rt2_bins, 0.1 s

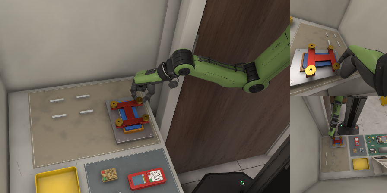R 524 -238 878, 9 11 -99, 90 -43 4, 5, tips 12 33 123, 16 63 125, 6 44 63, -11 42 56. Base. Camera 670 477 1706, -15 -65 -74, -99 10 11

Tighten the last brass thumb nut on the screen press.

0 128 128 128 128 128 128 255 128 128 128 128 128 128 128 128 128 128 128 128 128 128 128
